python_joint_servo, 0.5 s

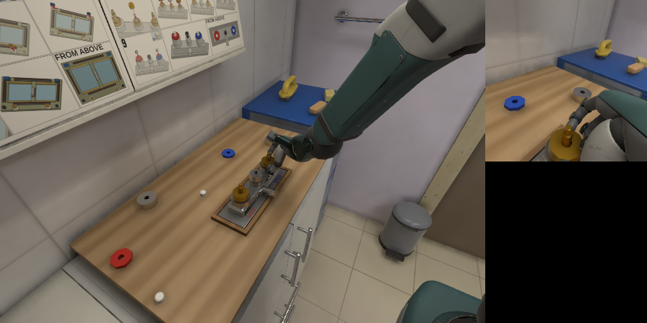R joints 36 22 128 -18 47, 512 -287 111, 52 17 -84, 31 -95 0, 20, tips 11 24 105, 20 73 109, 6 45 63. Torso joints 581. Base. Camera 268 228 553, 43 -67 -61, -85 -52 -2
arm.servo_j([0.629, 0.380, 2.239, -0.314, 0.820])
arm.gripper.move(0.020)
arm.move_thumb(0.011, 0.024, 0.105)
arm.move_index(0.020, 0.073, 0.109)
arm.move_middle(0.006, 0.045, 0.063)
torso.move(0.581)
base.move(0.000, 0.000, 0.000)

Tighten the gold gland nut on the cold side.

arm.servo_j([0.631, 0.388, 2.258, -0.370, 0.867])
arm.gripper.move(0.005)
arm.move_thumb(0.013, 0.030, 0.103)
arm.move_index(0.018, 0.065, 0.106)
